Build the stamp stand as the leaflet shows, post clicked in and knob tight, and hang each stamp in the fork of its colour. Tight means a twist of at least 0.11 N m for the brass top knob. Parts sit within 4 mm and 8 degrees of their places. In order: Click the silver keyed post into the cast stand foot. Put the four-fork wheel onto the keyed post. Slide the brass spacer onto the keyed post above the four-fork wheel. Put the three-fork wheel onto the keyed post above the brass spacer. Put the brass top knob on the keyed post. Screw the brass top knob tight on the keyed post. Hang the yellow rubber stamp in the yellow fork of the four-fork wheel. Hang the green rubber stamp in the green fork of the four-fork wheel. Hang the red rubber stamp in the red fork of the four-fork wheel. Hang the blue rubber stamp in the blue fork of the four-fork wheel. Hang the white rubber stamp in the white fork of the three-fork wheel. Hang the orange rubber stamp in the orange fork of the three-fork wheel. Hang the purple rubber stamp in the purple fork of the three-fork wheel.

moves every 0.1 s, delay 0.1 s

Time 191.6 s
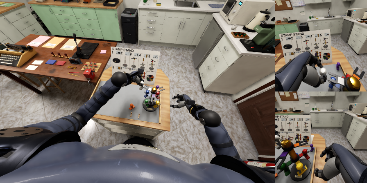C557 R558633315446580526542499591026t515519624i515576626m506544574r490540566l479540559e598617206 L508621346553585502503500400012t515474624i515437625m507455564r490458557l478459552e423620283 E508557

L505500495502504499500
L508500492502504499500
L511500491
L513500490501501500500
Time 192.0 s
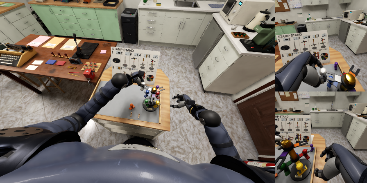C557 R558633315446580526542499591026t515519624i515576626m506544574r490540566l479540559e598617206 L510621344554584501499502400012t515474624i515437625m507455564r490458557l478459552e423620282 E508557

L513501490
L510502493
L507503496
L503503498
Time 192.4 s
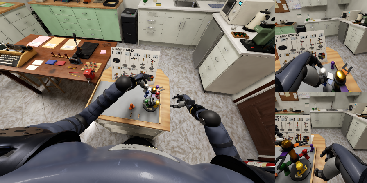C557 R558633315446580526542499591026t515519624i515576626m506544574r490540566l479540559e597617206 L515622341554584502498503400012t515474624i515437625m507455564r490458557l478459552e426622281 E508557

hold
hold
Lt501494499i501505499r500499500
Lt500498500i500502500r500499500
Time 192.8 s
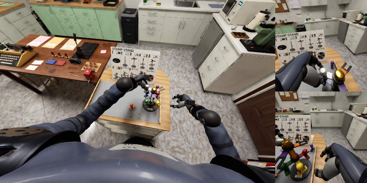C557 R558633315446580526542499591026t515519624i515576626m506544574r490540566l479540559e598617206 L516622340554584501498503400012t515474624i515437625m507455564r490458557l478459552e427622280 E508557

Lt500501500i500499500r500501500
Lt500502500i500498500r500501500
Lt500504500i500497500
Lt500504500i500496500
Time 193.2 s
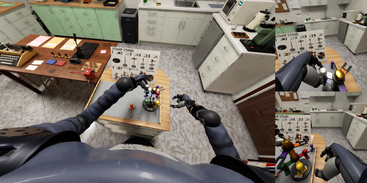C557 R558633315446580526542499591026t515519624i515576626m506544574r490540566l479540559e598617206 L516622340554584501498503400015t515475624i515435626m507455564r490459558l478459552e427622280 E508557

Lt500507500i500490500m500500502r500500503l500502502
Lt500504500m500503505r500500504l501502503
Lm500502508r500501503l500501505
Lm500501507r500500502l500500504
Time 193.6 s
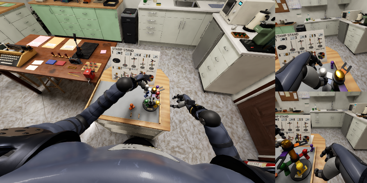C557 R558633315446580526542499591026t515519624i515576626m506544574r490540566l479540559e598617206 L516622340554584501498503400025t515481624i515426626m507457568r490459561l479461555e427622280 E508557

Lr500500502l500500503
Lr500500502
Lm500499501r500500502l500500502
Lr499500502
hold
Lr500500502
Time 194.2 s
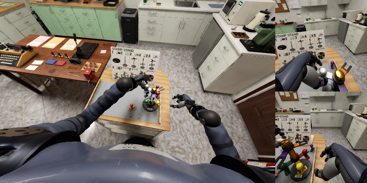C557 R558633315446580526542499591026t515519624i515576626m506544574r490540566l479540559e598617206 L516622340554584501498503400026t515482624i515425626m507456574r490459564l478461560e427622280 E508557

Ll501500500
L498499500
L491495500
L482490499
L473491496499499500500e477494497
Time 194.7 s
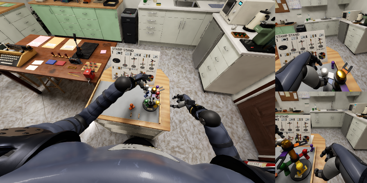C557 R558633315446580526542499591026t515519624i515576626m506544574r490540566l479540559e597617206 L514621340554584501498503400026t515482624i515425626m507456574r490459566l479461560e426622280 E508557

L469496493499497500500e473495490
L471512487499493500500
L475527481499490501500
L478536478498489501500
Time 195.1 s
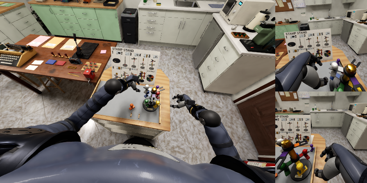C557 R558633315446580526542499591026t515519624i515576626m506544574r490540566l479540559e598617206 L502621337553584503503502400026t515482624i515425626m507456574r490459566l479461560e416621275 E508557

L480538478498489501500
L481538479498489501500
L482537481499489501500e490501460
L485535485499491500500
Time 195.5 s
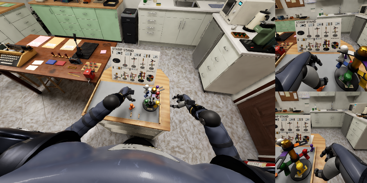C557 R558633315446580526542499591026t515519624i515576626m506544574r490540566l479540559e597617206 L492639328551585510521499402026t515482624i515425626m507456574r490459566l479461560e410623256 E508557

L489531488499494500500
L494524494
L499518498
L500510500500499500500
